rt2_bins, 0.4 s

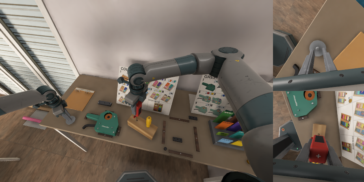R 475 -26 207, 0 0 -100, 78 -62 0, 42. L 541 448 46, 0 0 -100, 88 48 0, 28. Base. Camera 134 -2 763, 65 -4 -76, -6 -100 0

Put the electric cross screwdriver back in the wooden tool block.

0 127 127 102 128 128 128 192 128 128 128 128 128 128 199 128 128 128
